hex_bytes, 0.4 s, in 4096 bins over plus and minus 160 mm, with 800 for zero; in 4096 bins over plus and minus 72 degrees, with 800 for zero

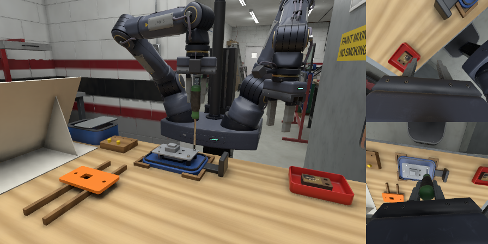R 39 106 618, -1 100 -1, 98 1 -20, 29. L 268 166 555, 0 100 0, -27 0 96, 52. Base. Camera 1198, 0 28 96, 100 -1 0

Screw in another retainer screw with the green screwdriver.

8057FD83C80B802C2CFFF800800800800800800872800800800
